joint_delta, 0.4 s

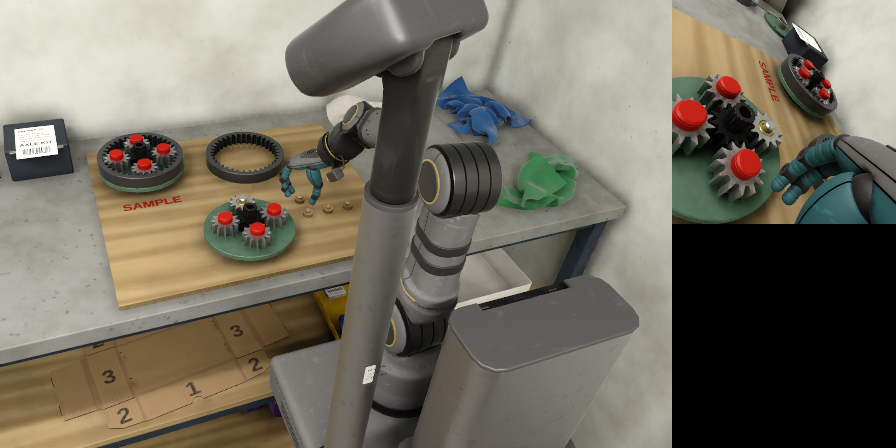R joints -5 -10 -9 125 35 42 -65, 419 50 96, 0 0 -100, 78 62 0, 37, tips 13 15 104, 20 65 105, 5 64 105. Torso joints 447. Base. Camera -464 419 814, 69 -35 -63, -38 -92 10

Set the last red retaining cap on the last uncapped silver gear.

R569514370485523608317503t500498500i500501500m500501500 B500500500
